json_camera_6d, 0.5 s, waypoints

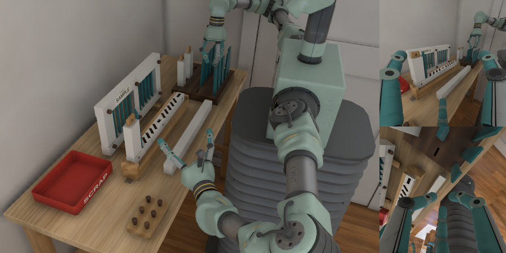R 97 -277 1433, -7 87 49, 96 19 -21, 27, tips 0 -22 147, 19 11 147, -18 10 147. L -12 62 981, -31 -63 71, 84 -53 -10, 142, tips 0 82 147, 71 -41 147, -71 -41 147. Base. Camera 847, 2 -79 -61
{"right": {"position": [0.097, -0.277, 1.433], "rotation": [0.280, -0.451, 0.847, 0.958, 0.194, -0.213], "gripper": 0.027, "thumb": [0.000, -0.022, 0.147], "index": [0.019, 0.011, 0.147], "middle": [-0.018, 0.010, 0.147]}, "left": {"position": [-0.012, 0.062, 0.981], "rotation": [-0.443, -0.563, -0.698, 0.841, -0.532, -0.104], "gripper": 0.142, "thumb": [0.000, 0.082, 0.147], "index": [0.071, -0.041, 0.147], "middle": [-0.071, -0.041, 0.147]}, "base": [0.000, 0.000, 0.000]}

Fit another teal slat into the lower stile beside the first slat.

{"right": {"position": [0.128, -0.282, 1.483], "rotation": [0.355, -0.438, 0.826, 0.932, 0.232, -0.277], "gripper": 0.027, "thumb": [0.000, -0.021, 0.147], "index": [0.019, 0.011, 0.147], "middle": [-0.019, 0.010, 0.147]}, "left": {"position": [-0.012, 0.062, 0.981], "rotation": [-0.448, -0.563, -0.694, 0.835, -0.541, -0.099], "gripper": 0.142, "thumb": [0.000, 0.082, 0.147], "index": [0.071, -0.041, 0.147], "middle": [-0.071, -0.041, 0.147]}, "base": [0.000, 0.001, 0.000]}
